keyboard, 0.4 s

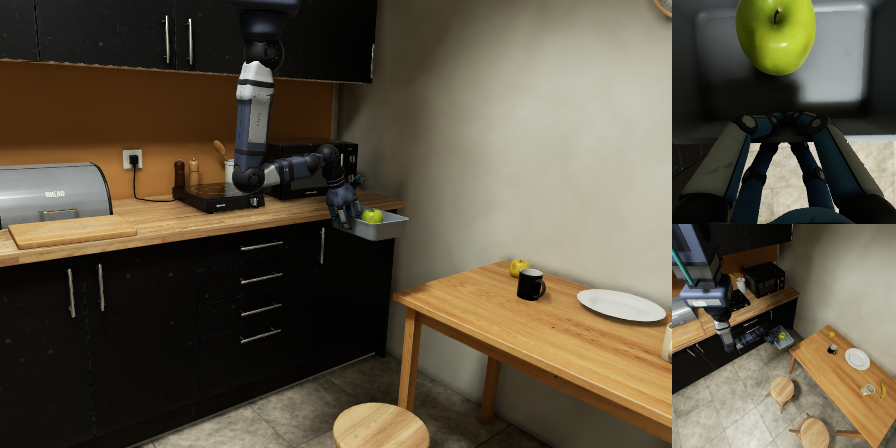R 67 424 1645, 33 92 22, -15 28 -95, 4, tips 0 -10 146, 10 -1 147, -1 10 145, -10 2 146. Base. Camera 1431, 1 25 97, 100 -5 0

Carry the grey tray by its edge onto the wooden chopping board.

> x4 B -32 98 10.1
